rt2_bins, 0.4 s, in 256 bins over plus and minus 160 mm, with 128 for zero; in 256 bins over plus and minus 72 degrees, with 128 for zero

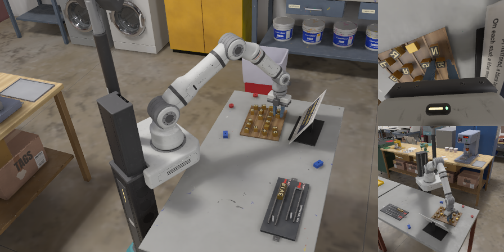R 679 -102 33, 0 0 -100, 30 -95 0, 27. Base. Camera -589 -1168 1244, 44 66 -61, 79 -60 -9

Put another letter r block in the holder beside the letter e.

0 128 128 128 128 128 128 229 128 128 128
